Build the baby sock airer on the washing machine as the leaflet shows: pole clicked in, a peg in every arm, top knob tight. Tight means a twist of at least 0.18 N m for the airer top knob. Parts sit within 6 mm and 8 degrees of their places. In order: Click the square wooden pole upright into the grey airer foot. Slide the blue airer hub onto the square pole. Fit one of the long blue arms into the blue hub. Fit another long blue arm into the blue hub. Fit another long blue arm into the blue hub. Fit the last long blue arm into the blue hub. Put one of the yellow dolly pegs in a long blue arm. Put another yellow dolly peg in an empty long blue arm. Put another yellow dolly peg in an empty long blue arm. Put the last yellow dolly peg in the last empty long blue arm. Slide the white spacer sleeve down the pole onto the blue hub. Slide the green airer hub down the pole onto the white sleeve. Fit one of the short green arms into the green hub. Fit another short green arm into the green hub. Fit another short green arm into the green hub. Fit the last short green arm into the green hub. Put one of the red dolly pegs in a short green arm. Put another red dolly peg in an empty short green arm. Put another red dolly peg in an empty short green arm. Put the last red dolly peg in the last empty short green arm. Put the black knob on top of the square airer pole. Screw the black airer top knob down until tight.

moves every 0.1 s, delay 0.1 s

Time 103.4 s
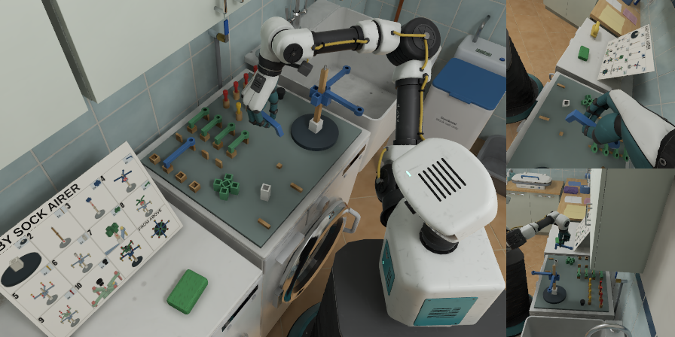C552 R511696446526596514428529437010t515535625i524560625m506559626r490543556l478541551e594648460

B482473465
B483475468
B487480474
B493489485
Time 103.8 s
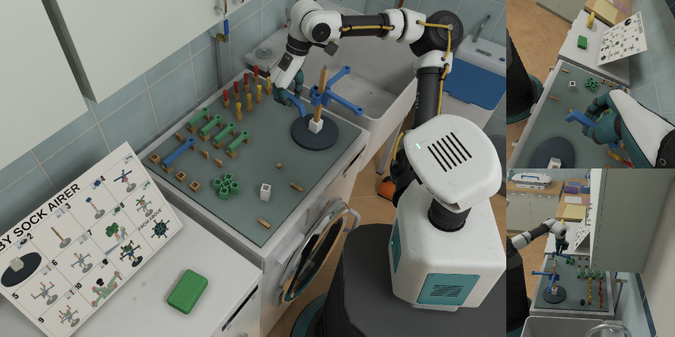C552 R530696467526596510422527444010t515535625i524560625m506559626r490543556l478541551e613650472

hold
hold
hold
hold
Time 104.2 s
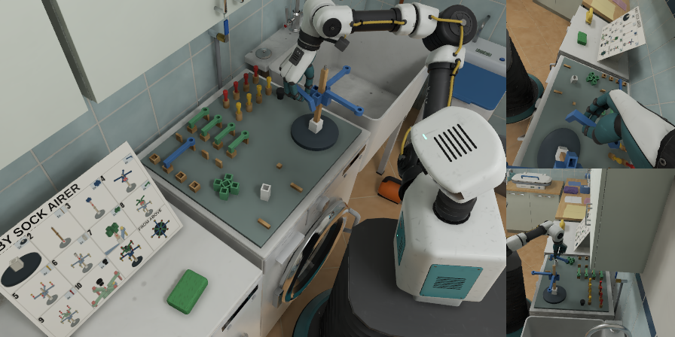C552 R534696470527596510421528446010t515535625i524560625m506559626r490543556l478541551e618648473

hold
hold
hold
hold
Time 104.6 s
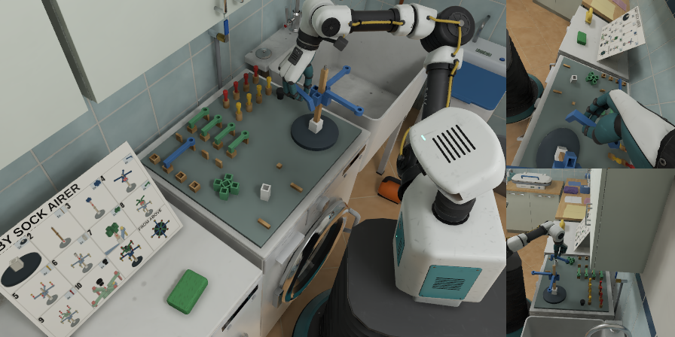C552 R534696471526596510421527446010t515535625i524560625m506559626r490543556l478541551e618649473

hold
hold
hold
R501498499500496500500
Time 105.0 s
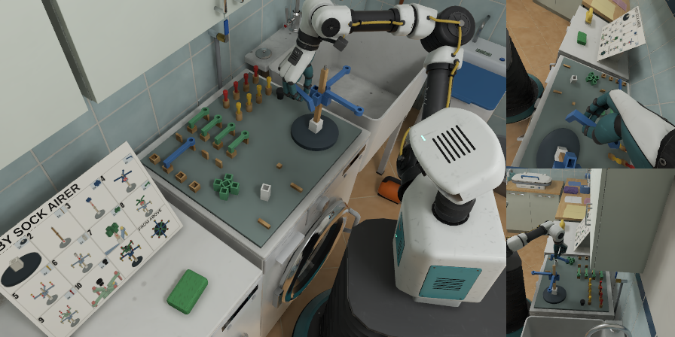C552 R534696471526596510421528446010t515535625i524560625m506559626r490543556l478541551e618649473

R502498499500492501500
R504498499499487501500
R505498499498483501500
R505498500499481501500
